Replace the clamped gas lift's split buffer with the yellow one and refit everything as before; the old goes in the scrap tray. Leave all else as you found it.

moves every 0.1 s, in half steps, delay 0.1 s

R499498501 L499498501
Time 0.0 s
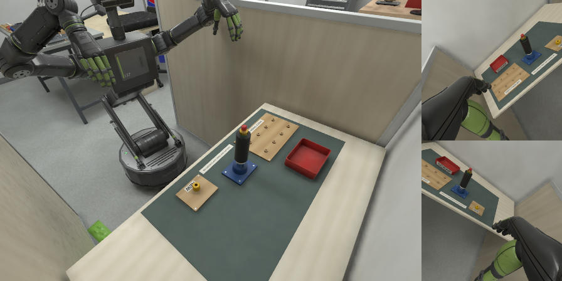C543 R409577416499600501567501425096t515488623i521606624m504606625r487607622l472604602e327567429 L515567488499600500433500574096t515512623i521394624m504394625r487393622l472396602e495564567

R506504494
R516516482
R529530467
R541542453
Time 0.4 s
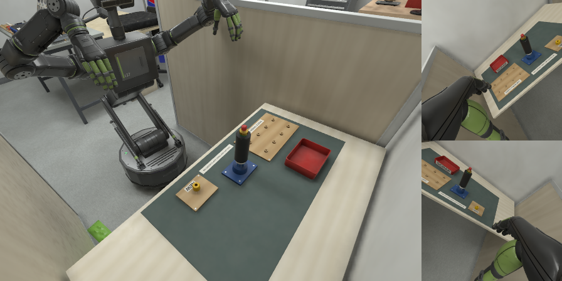C543 R412580412499600501567501425096t515488623i521606624m504606625r487607622l472604602e329568428 L515567488499600500433499574096t515512623i521394624m504394625r487393622l472396602e495564566

R548550446
R549552442
R549552442
R549552442
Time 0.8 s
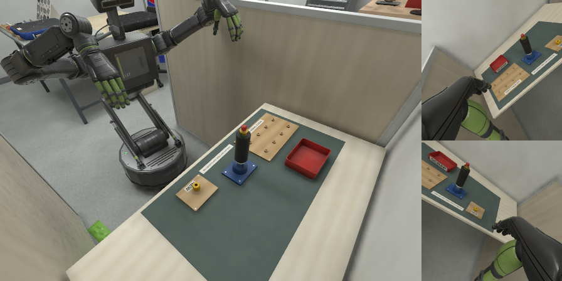C543 R423592400499600501567502425096t515488623i521606624m504606625r487607622l472604602e337573425 L515567488499600500433499574096t515512623i521394624m504394625r487393622l472396602e495564566

R552552442
R552552442
R548550443
R545546446
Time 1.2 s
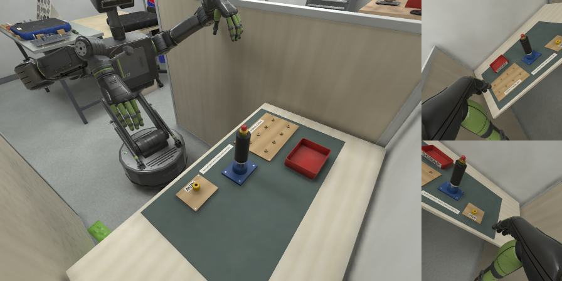C543 R434603387499600501567502425096t515488623i521606624m504606625r487607622l472604602e348578423 L515567488499600500433499574096t515512623i521394624m504394625r487393622l472396602e495564567

R536538457
R528526471
R515514483
hold
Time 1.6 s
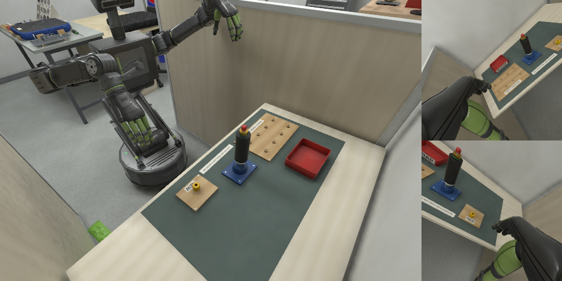C543 R440610380499600501567501425096t515488623i521606624m504606625r487607622l472604602e354580423 L515567488499600500433499574096t515512623i521394624m504394625r487393622l472396602e495564567

hold
hold
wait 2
R497494503
hold
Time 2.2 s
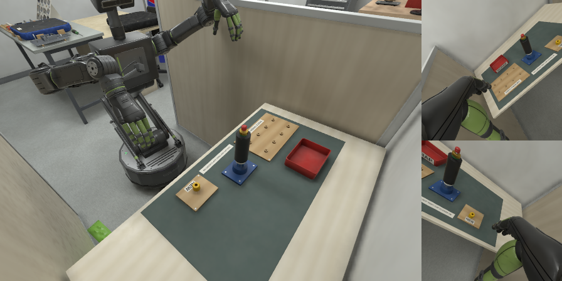C543 R441610380499600500567501425096t515488623i521606624m504606625r487607622l472604602e355581423 L515567488499600500433499574096t515512623i521394624m504394625r487393622l472396602e495564567

hold
hold
hold
B505498501
B512494502
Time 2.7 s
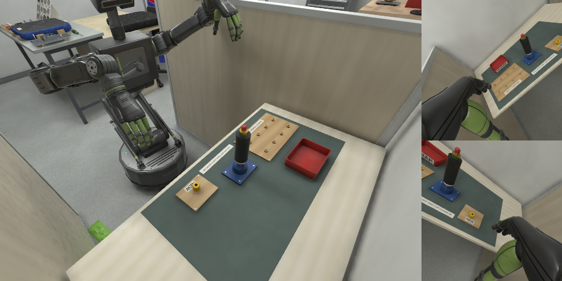C543 R440609380499600500567501425096t515488623i521606624m504606625r487607622l472604602e355581422 L515567488499600500433499574096t515512623i521394624m504394625r487393622l472396602e495564566

B521490504
B528486505
B536482507
B542479508
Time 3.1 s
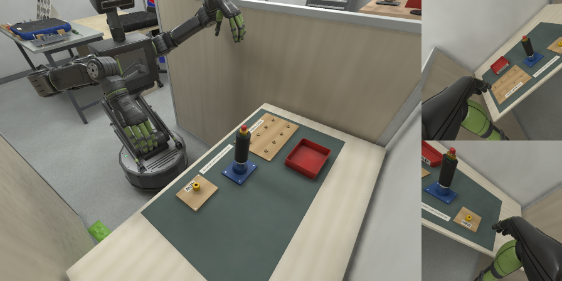C543 R446609371499600500567501426096t515488623i521606624m504606625r487607622l472604602e360581410 L518567480499600500432500573096t515512623i521394624m504394625r487393622l472396602e498564555

B548477509
B553475510
R500498500 B557472511
B560471512
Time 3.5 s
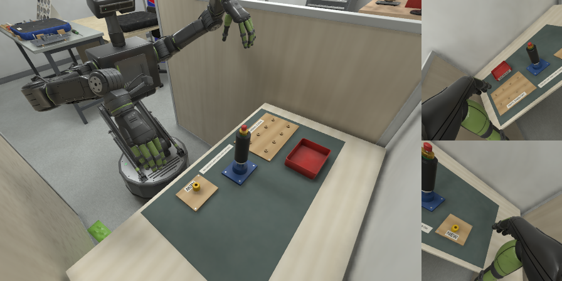C543 R457609350499600500570501428096t515488623i521606624m504606625r487607622l472604602e371581386 L527567461499600500430500571096t515512623i521394624m504394625r487393622l472396602e505564535

B562470512
B563470512
B563469512
B561470512
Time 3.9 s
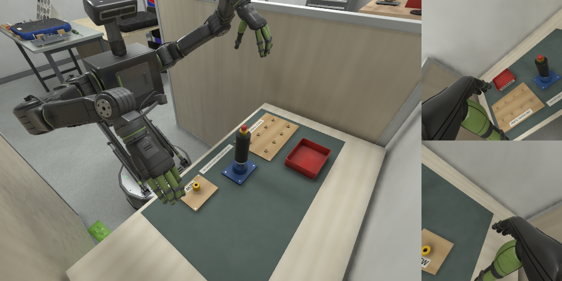C543 R472610324499600501572501431096t515488623i521606624m504606625r487607622l472604602e385581357 L538567438499600500427499569096t515512623i521394624m504394625r487393622l472396602e513564511

B559471511
B556473510
B552475510
B546478509
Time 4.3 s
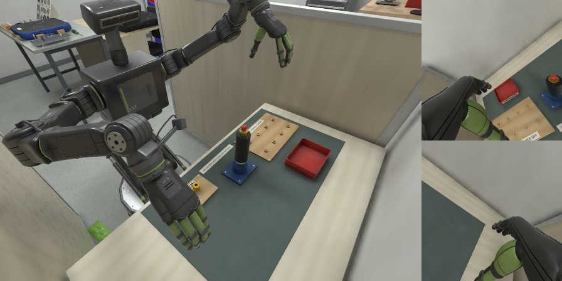C543 R485610303499600501574501433096t515488623i521606624m504606625r487607622l472604602e396580337 L548567418499600500425499566096t515512623i521394624m504394625r487393622l472396602e520564495

B540481508
B533484506
B526487505
B518491503
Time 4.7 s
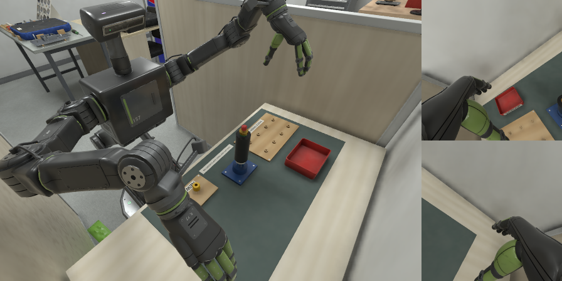C543 R498610285499600501576501435096t515488623i521606624m504606625r487607622l472604602e407580316 L557567402499600500424499564096t515512623i521394624m504394625r487393622l472396602e527564477

B510495502
hold
hold
hold
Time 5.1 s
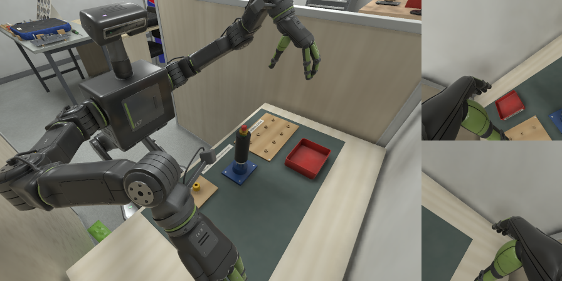C543 R500610282499600501576501435096t515488623i521606624m504606625r487607622l472604602e409580313 L559567399499600500423499564096t515512623i521394624m504394625r487393622l472396602e528564475

hold
hold
hold
hold
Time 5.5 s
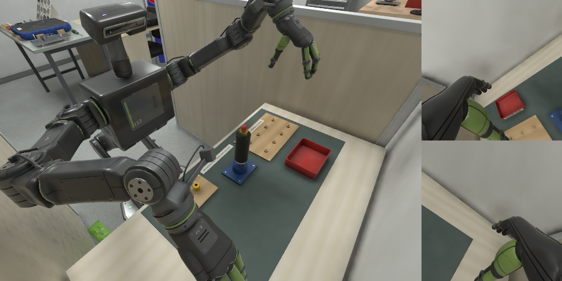C543 R500610282499600500576501435096t515488623i521606624m504606625r487607622l472604602e409581313 L559567400499600500423499564096t515512623i521394624m504394625r487393622l472396602e528564475

hold
E500501
R498498501 L498498501 E502517
E505545
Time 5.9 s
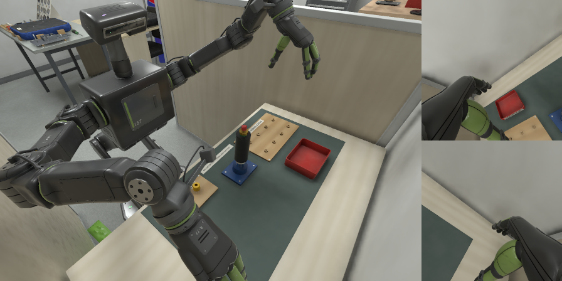C543 R500609282499600500576501435096t515488623i521606624m504606625r487607622l472604602e409580313 L559567400499600500423499564096t515512623i521394624m504394625r487393622l472396602e528564475

E509574
E511590
E510585
E507559
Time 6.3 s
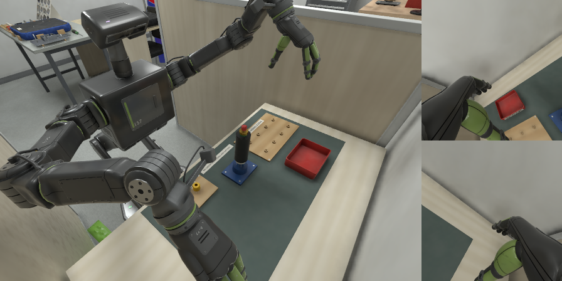C543 R500610282499600500576501435096t515488623i521606624m504606625r487607622l472604602e409581313 L559567400499600500423499564096t515512623i521394624m504394625r487393622l472396602e528564475

hold
hold
hold
hold
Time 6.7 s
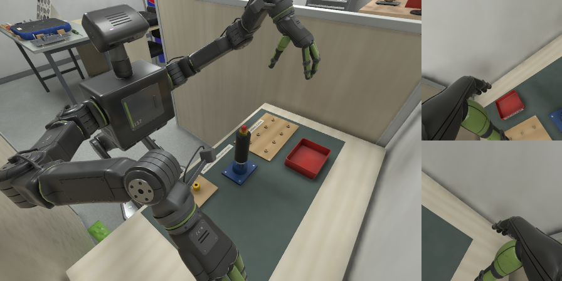C543 R500610282499600500576501435096t515488623i521606624m504606625r487607622l472604602e409581313 L559567400499600500423499564096t515512623i521394624m504394625r487393622l472396602e528564475

hold
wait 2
R498490501e503494501 L498490501e501492497
R498478501e503480501 L498478501e501480497
R498462501e503466501 L498462501e501466497
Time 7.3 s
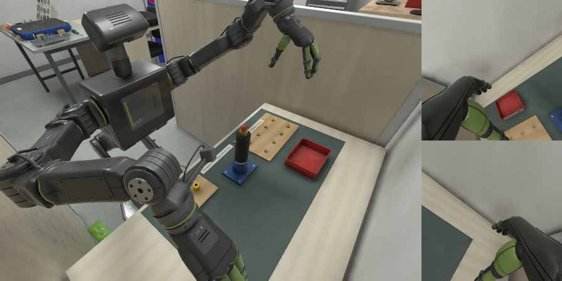C543 R500608282499600500576501435096t515488623i521606624m504606625r487607622l472604602e409579313 L559565400499600500423499564096t515512623i521394624m504394625r487393622l472396602e528562474

R498450501e504456502 L498450501e500456496
R498444501e504452502 L497444502e497450495
R498450501e504456502 L497450502e498454497
R498458501e503460501 L498458501e501460497
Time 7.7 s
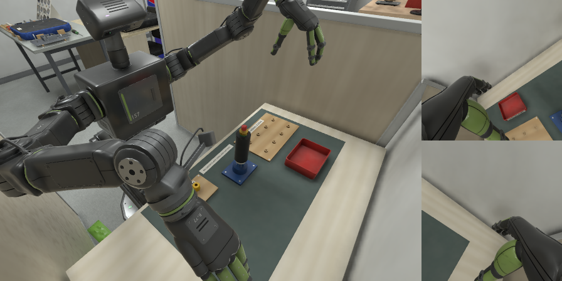C543 R500598282499600500576501435096t515488623i521606624m504606625r487607622l472604602e410571314 L559555400499600500423500564096t515512623i521394624m504394625r487393622l472396602e528554474

R498458501e503460501 L498460501e502462499
R498458501e502460499 L498460501e502460499
R498456501e503458501 L498456501e500458500
R497456502e502458499 L498456501e500458500
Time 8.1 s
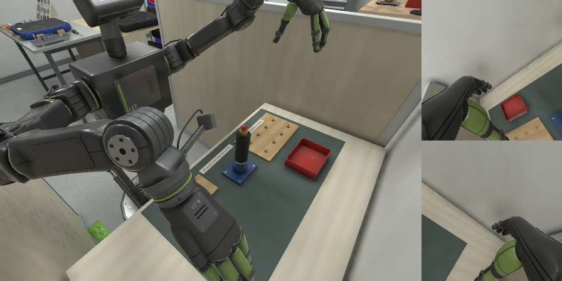C543 R500588282499600500576501435096t515488623i521606624m504606625r487607622l472604602e410560314 L559545400499600500423499564096t515512623i521394624m504394625r487393622l472396602e528543474

R497464502e499462498 L497464502e504462502
R498480501e499476498 L497480502e505478504
L498494501
hold
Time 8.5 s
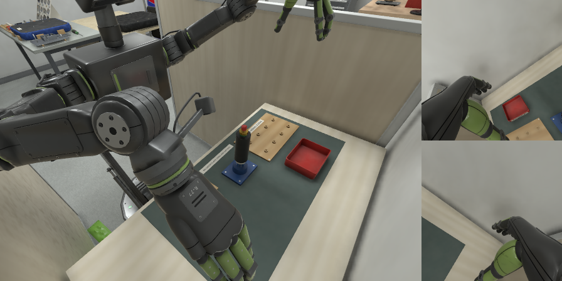C543 R500584282499600500576501435096t515488623i521606624m504606625r487607622l472604602e409554313 L559541400499600500423499564096t515512623i521394624m504394625r487393622l472396602e529538475

hold
hold
hold
Lm500502500
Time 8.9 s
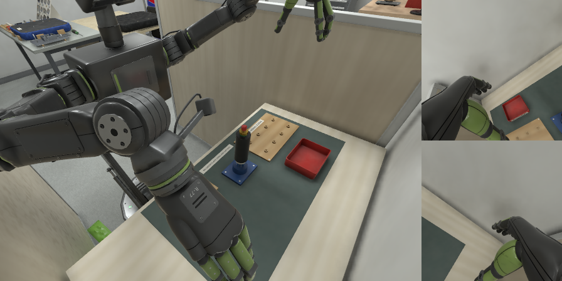C543 R500584282499600500576501435096t515488623i521606624m504606625r487607622l472604602e409555313 L559541400499600500423499564096t515512623i521394624m504394625r487393622l472396602e529538475

Li498500500m500519499r500511501l500502501
Li496500500m500544485r500542494l502524507
Li495500500m501556462r502564467l506554496
Lm502543456r503553448l507562468
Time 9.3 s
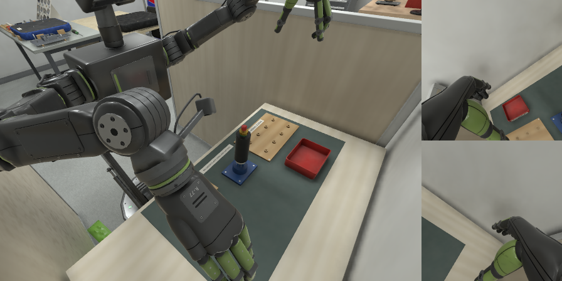C543 R500584282499600500576501435096t515488623i521606624m504606625r487607622l472604602e409555313 L559541400499600500423499564081t515512623i518394624m504437611r488435615l474421609e529538475

Li498500500m502519467r502525453l504539454
Ll502513464
Lm501501493r500500492
Lt500499500i499501500m500500496r500500497l501500494
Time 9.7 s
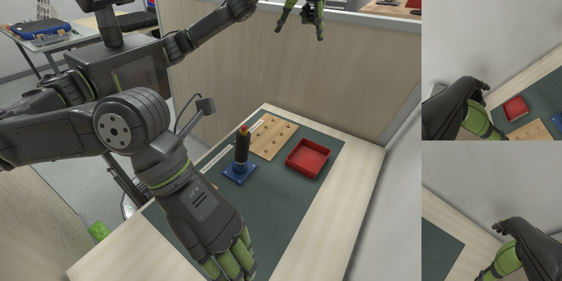C543 R500584282499600500576501435096t515488623i521606624m504606625r487607622l472604602e409555313 L559541400499600500423499564071t515512623i516395624m506456578r490460569l478461564e529538475

L491508497500502500500t500488501i499511501
L479526490500506500500t500488501
L466548481500510500500t500485501i500515501
L455564474500512500500t499487500i500513500l500500499
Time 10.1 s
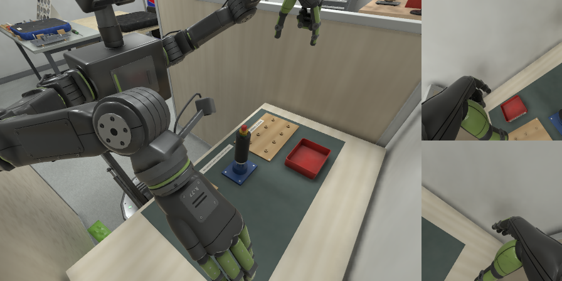C543 R500584282499600500576501435096t515488623i521606624m504606625r487607622l472604602e409555313 L555547397499600500426499567053t515500624i515407625m506456575r490460566l479461560e530541476

L447574470500514500500t499487500i500513500
L444578469500516500500t500487500i500512500e512530507
L444580469498516501500t500488500i500512500e509526503
L443580467498516501500t501496500i501505500m500500499r500500499
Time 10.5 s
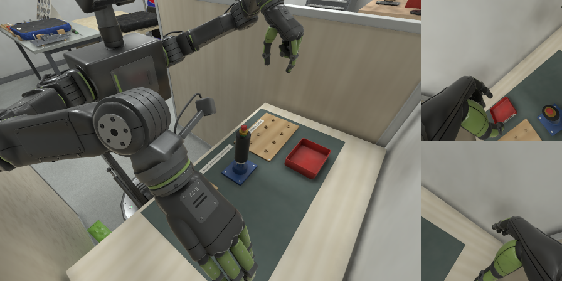C543 R500584282499600500576501435096t515488623i521606624m504606625r487607622l472604602e409555313 L544564390500600500434500575029t515484624i515423625m506456575r490460566l478461560e532548477

L445578466500516500500t501480496i502520496m500500497r500499498l500500498
L445578466500516500500t500498500i500502500m500501500r500499500l501500500
L446576468500514500500t500501500m500500501r500500501
L447574470498514501500t500506502r500500501
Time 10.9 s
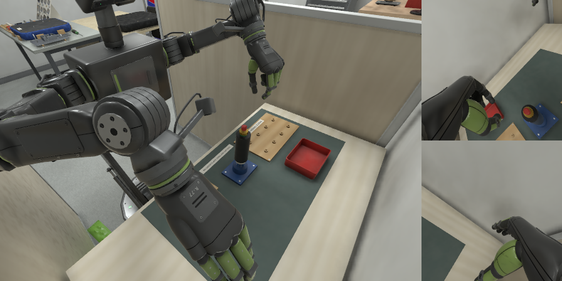C543 R500584282499600500576501435096t515488623i521606624m504606625r487607622l472604602e409555313 L534579383500600500442500581014t515474623i516433624m506457573r490459565l479461559e534552475

L456560476498512501500
L469544484500508500500
L480524491500506500500
hold
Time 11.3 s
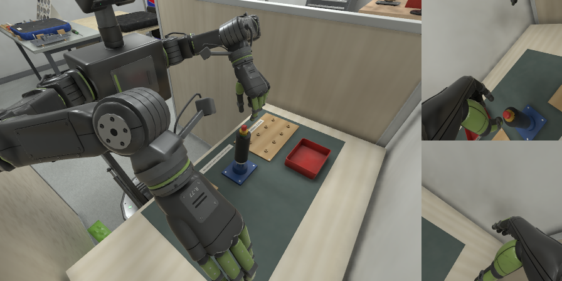C543 R500584282499600500576501435096t515488623i521606624m504606625r487607622l472604602e409555313 L526591378500600500448500586022t515479625i515428625m506456575r490460566l479461560e536558471

L498498501
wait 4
L499496503
hold
hold
L497500502t500497500i500501500
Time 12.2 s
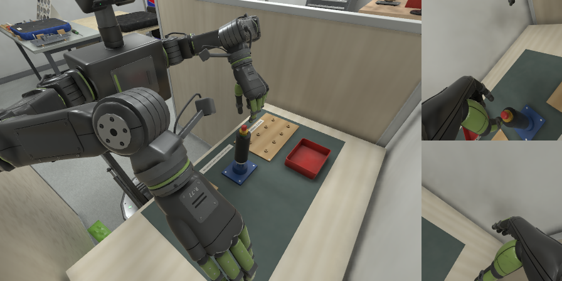C543 R500584282499600500576501435096t515488623i521606624m504606625r487607622l472604602e409555313 L526591378500600500449500586022t515479625i515428625m506456575r490460566l479461560e536558471

L496518505t500495500i500505500e500502504
L498538508
L499544510t500494499
L498540508t501485496i502513497m500500497r500500498l500499498
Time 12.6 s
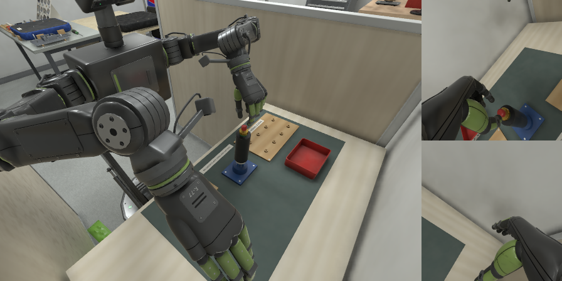C543 R500584282499600500576501435096t515488623i521606624m504606625r487607622l472604602e409555313 L526598379500600500449500586014t515474625i515432625m506456575r490460566l479461560e536560473

L496532505t499500500i500501500m500500499r500501500l499500500
L497524502r500500501l500500501
L498514501t499508502m500500502r500500501l500500501
Lm500500501
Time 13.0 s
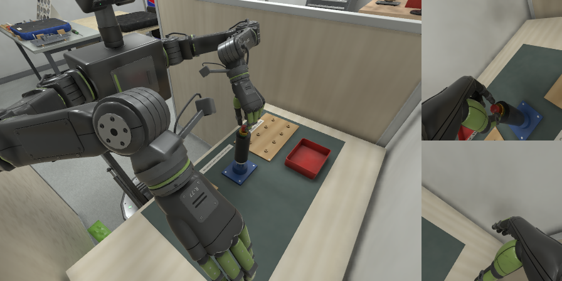C543 R500584282499600500576501435096t515488623i521606624m504606625r487607622l472604602e409555313 L525604379500600500449500586012t515473624i516434625m506456574r490460566l479461560e537563473

hold
Lt501493500i500504500
hold
Lt500493500i500505500
Lt500494500i500505500
